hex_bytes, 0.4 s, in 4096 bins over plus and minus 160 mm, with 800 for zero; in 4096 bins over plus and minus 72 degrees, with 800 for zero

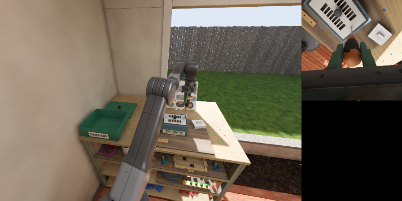R 259 429 716, 1 100 0, 71 0 71, 33. Camera 1577, 0 52 86, 100 0 0

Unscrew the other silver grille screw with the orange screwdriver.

7EB7D07FE7EF80C274C9D
